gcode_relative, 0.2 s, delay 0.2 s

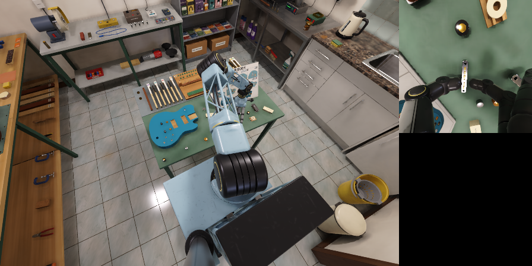R 574 -505 27, -6 5 -100, -82 56 8, 14, tips 0 -20 158, 30 125 157, 0 17 160, -30 125 157. Camera -2 170 1118, 43 -23 -87, -48 -88 0

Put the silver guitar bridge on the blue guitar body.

G91 G1 X-0.1 Y0.0 Z0.0 A0.0 B0.0 C0.0 S14.1
